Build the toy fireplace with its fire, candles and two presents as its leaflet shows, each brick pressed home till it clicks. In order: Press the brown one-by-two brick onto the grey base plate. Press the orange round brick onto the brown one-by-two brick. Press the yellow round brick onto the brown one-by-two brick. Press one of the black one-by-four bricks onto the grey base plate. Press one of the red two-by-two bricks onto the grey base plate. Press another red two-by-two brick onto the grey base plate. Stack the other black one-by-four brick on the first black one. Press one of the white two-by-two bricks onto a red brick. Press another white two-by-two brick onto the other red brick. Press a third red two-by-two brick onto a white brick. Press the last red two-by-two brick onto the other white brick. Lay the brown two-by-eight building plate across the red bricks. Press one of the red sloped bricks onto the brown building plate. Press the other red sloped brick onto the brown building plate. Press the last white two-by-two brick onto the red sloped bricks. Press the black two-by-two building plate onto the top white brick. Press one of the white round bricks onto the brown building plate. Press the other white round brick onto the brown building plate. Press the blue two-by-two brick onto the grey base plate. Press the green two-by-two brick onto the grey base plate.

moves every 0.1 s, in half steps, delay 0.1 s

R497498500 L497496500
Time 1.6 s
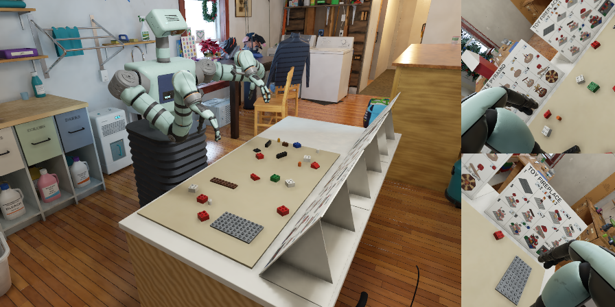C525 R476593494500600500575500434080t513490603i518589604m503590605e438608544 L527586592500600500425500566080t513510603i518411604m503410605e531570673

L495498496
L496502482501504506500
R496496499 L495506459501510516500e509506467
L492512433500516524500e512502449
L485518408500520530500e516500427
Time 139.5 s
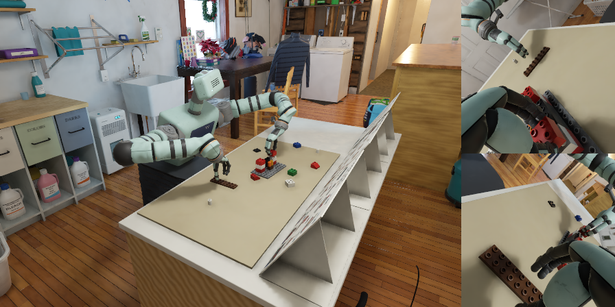C525 R485649521500600501555499584043t513511604i520568605m506566605e403605485 L543644571500600500565500576025t512480604i520442605m505442605e556601660

Rt500482500i495518499m499472467 Lt502468487i498518494
Rt500484498i494514497m501481464
Rm501493479
Rm500498492
Rm500500496
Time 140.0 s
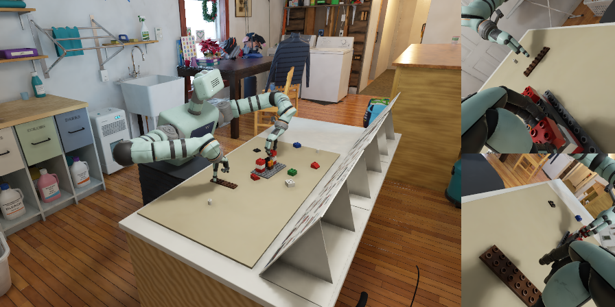C525 R485649521500600501555499584059t512491604i513589604m505537566e403605485 L543644571500600500565500576025t510480604i520443605m505442605e556601660

Rm500500496
Rt500508500i500495501 L499498504498496499500
R499498502t500512496i500490498 L498500506498490499500
Rt500515490i500489495 L498500506498490499500
R499500502t500512487i500488488 L499500502t505468487m500517493
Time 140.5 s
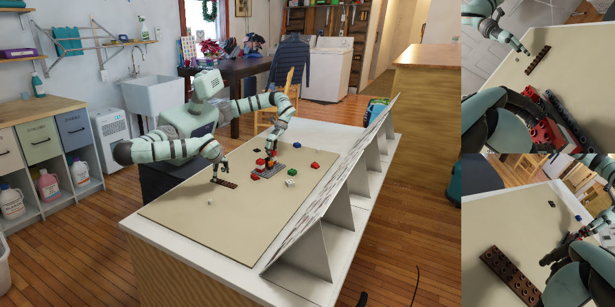C525 R485649521500600501555499584045t513500602i513580604m505537562e403605485 L543645571500600500561500579025t510480604i520443605m505442605e556601662

Rt500507492i500489489 L498502499
R499500502t500505499i500495499m500500499 L498504499
Rt500499499i500501498m501500500 L500506500
R499498502t500501499i500500499 L499506502
R499498502t500509498i501490496m500500499 L498512503
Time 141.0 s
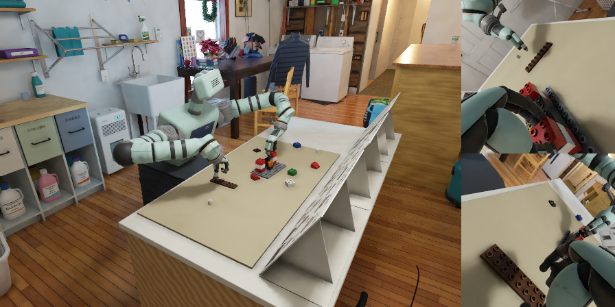C525 R485650521500600501555499584031t513510593i513570594m505537562e403605485 L543646571501600499560500580025t511480604i521443605m507442605e556602661

Rt500500499i500500498m499500500 L498520503t506467487m498516494
Rt500501500i500500499 L500520503
Rt500497499m500500501 Lt505467487i497516495m498516494
Rt500499499 L500516503503500500500
L500516503
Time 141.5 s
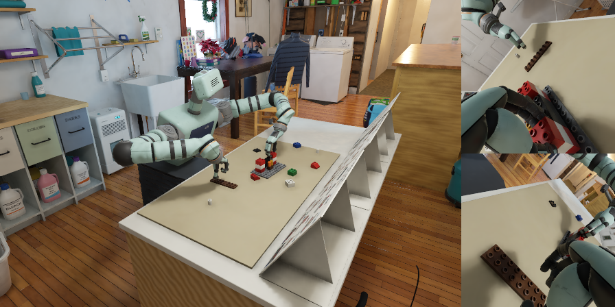C525 R484650521500600501555499584027t513512591i513567592m505537562e403606485 L543647571501600499560501580025t510480604i520443605m505442605e556602661

hold
hold
hold
R503498500
hold
hold
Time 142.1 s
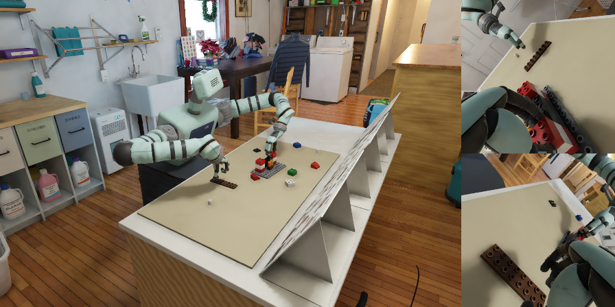C525 R485650521500600501555499584028t513511591i513567592m505537562e403606485 L542647571501600499560500580025t510480604i519443605m504442605e556602661

hold
R501514518 L500506503t505473491i499513496m500513495
R501532536 L500498503t505479494i500510498m500511497
R501540536 L500498503t504483495i500508498m500509497
R499540529 Lt503485497i499507499m500508498
R497538518 Lt502487498i499506499m500507498
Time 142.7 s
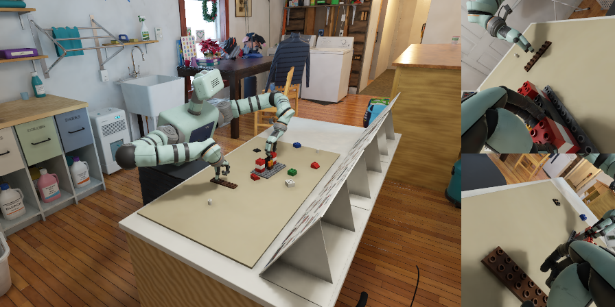C525 R486658526500600501555500584028t513511591i513567592m505537562e406609484 L543647571501600500560500580026t511481604i520442605m505442605e556602661

R498532506 Lt502489498m500506498
R499518502 Lt502489498i500505499
Lt502490498
R499500502 Li499504499m500505499
Lt502491498i499504499
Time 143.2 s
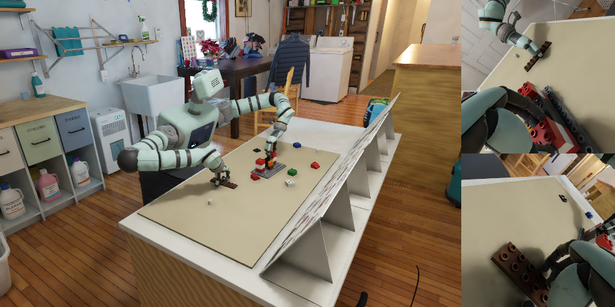C525 R485663528500600501555499583028t513511591i513567591m505537562e406611484 L543647571501600500560500580027t511482604i520442605m505441606e556602661

Rt500503500i500497500
Rt501505500i501495500
Lt502492499
Rt501504500i501495500
Ri500495500
Ri500495500
Rt499496500i500495500
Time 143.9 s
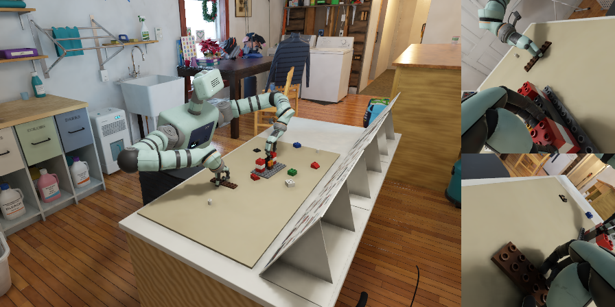C525 R485663528500600501555499584019t514517590i514560591m505537562e406611484 L543647571501600500560500580027t511482605i520442605m505442606e556602661

Rt500499500i500499500
Rt500502499i500499499m500500498
Rt500504499i500499499m500500497
Rt500505499i500497499
Rm500500497
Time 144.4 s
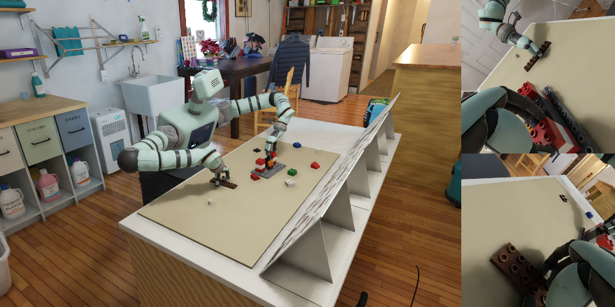C525 R485664528500600501555499584017t513518590i514558591m505537560e406611484 L543647571501600500560500580027t511482605i520442605m505442606e556602661

Rt501503500i501496500
R499500502m500500497
hold
Rm500500497
R499500502
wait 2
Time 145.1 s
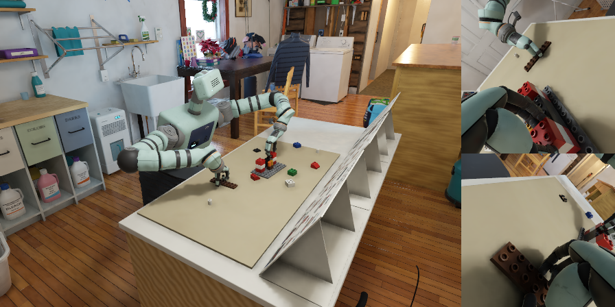C525 R485663528500600501555499584016t514519591i515559591m505537555e406611484 L543647571501600500560500580027t511482605i520442605m505442606e556602661

R499494502
R499488502
R500482503
R500480503
R499478502
R499476502
